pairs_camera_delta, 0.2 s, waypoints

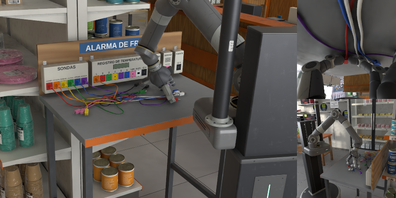R 112 0 1892, 45 80 41, -9 -41 91, 8, tips 0 -18 156, 30 127 154, 0 14 159, -30 125 157. Camera 687, 4 -93 -36

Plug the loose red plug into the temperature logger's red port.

position x=+0 y=+2 z=+0 rotation rx=-0.8 ry=+0.0 rz=-0.4 grip=-8 thumb thumb_x=+0 thumb_y=+20 thumb_z=-13 index index_x=+0 index_y=-7 index_z=+6 middle middle_x=+0 middle_y=-32 middle_z=-25 ring ring_x=+0 ring_y=+1 ring_z=-1
